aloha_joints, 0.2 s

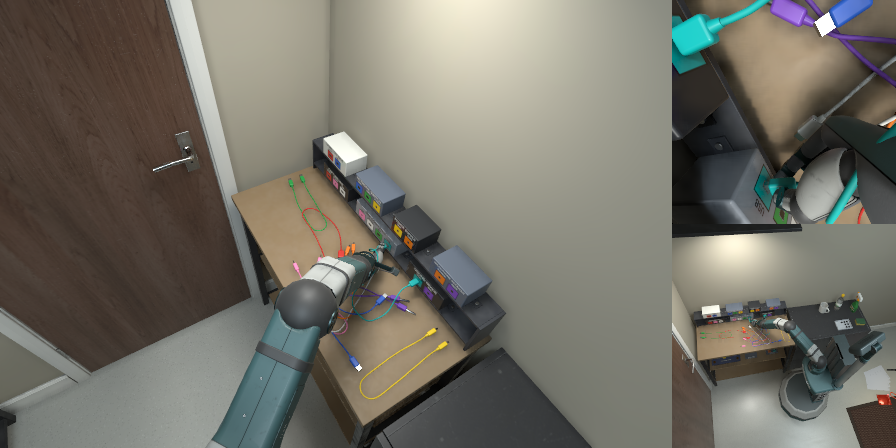R joints 55 61 79 -8 -171, 491 -639 63, 50 -87 -7, 7 12 -99, 0, tips 8 45 121, 15 63 127, 6 45 62. Torso joints 619. Base. Camera -15 -140 977, 55 -35 -76, -51 -86 3
[0.953, 1.057, 1.371, -0.145, -2.980, 0.00, 0.008, 0.045, 0.121, 0.015, 0.063, 0.127, 0.006, 0.045, 0.062, 0.619, 0.000, 0.000, 0.000]

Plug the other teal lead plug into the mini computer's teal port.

[0.962, 1.066, 1.341, -0.141, -2.986, 0.00, 0.018, 0.061, 0.114, 0.021, 0.030, 0.113, 0.006, 0.045, 0.062, 0.619, 0.000, 0.000, 0.000]
